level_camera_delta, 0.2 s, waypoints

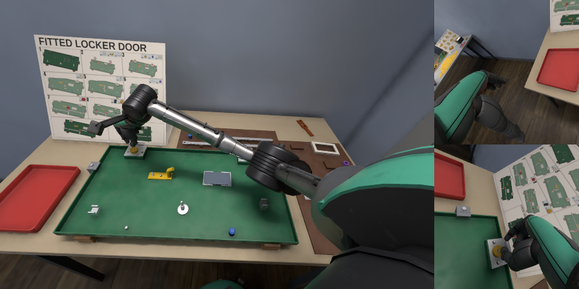R -255 412 407, -1 100 2, -78 -2 62, 2, tips 15 41 120, 15 73 125, 6 43 74, -10 40 66, -22 40 59. L -522 238 26, 0 100 1, 76 1 -65, 96, tips 15 12 123, 21 -106 124, 4 -106 125, -13 -107 122, -28 -104 102. Base. Head -30 40. Camera 498, 4 70 71, 100 -5 0

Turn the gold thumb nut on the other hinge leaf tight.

R502512498499499499519t500481505i500500500m500501499r500500500l500500499 L501499500 B499500500 E504497
